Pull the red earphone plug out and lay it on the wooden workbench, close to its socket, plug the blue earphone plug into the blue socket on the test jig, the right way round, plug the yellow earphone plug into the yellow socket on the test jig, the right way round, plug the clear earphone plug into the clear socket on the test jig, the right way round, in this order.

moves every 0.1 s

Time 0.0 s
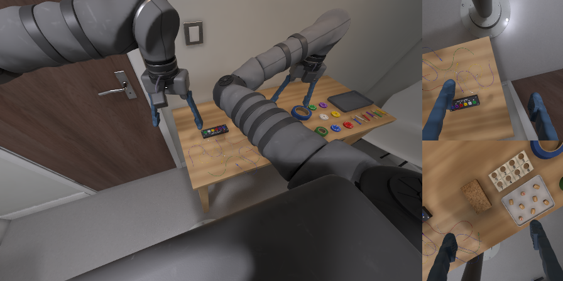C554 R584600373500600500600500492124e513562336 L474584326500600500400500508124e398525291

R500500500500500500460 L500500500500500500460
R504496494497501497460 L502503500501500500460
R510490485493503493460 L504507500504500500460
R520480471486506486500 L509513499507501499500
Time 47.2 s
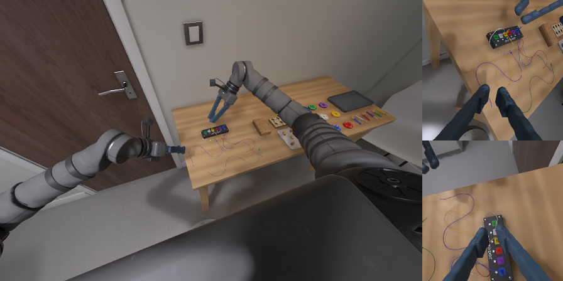C554 R501628378450583475467509594014e586591332 L468630332551574543586462466012e370593253

R514458507
R509475504
hold
hold
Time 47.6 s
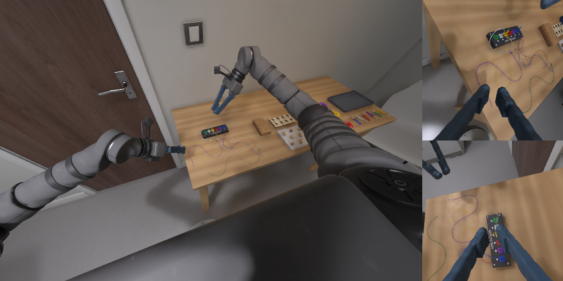C554 R504618380450583474467510594014e588585334 L468630332551574543586462466012e370593253

hold
R500499500
hold
hold
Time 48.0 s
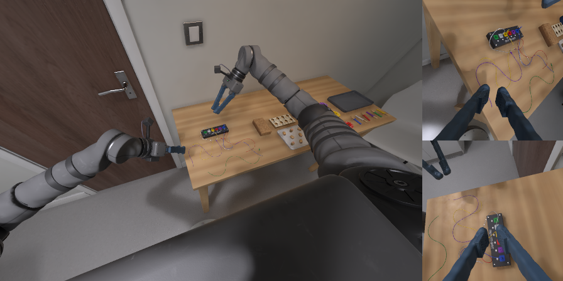C554 R504617380450583474467510594014e588585335 L468630332551574543586462466012e370593253

hold
hold
hold
hold
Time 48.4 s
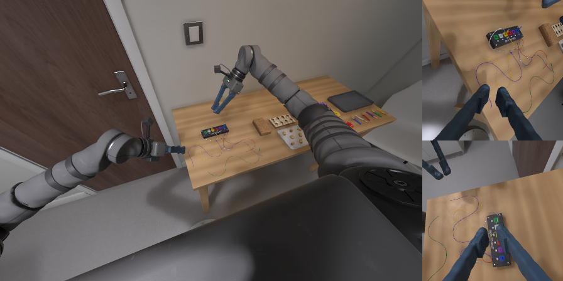C554 R504617380450583474467510594014e588585335 L468630332551574543586462466012e370593253

done
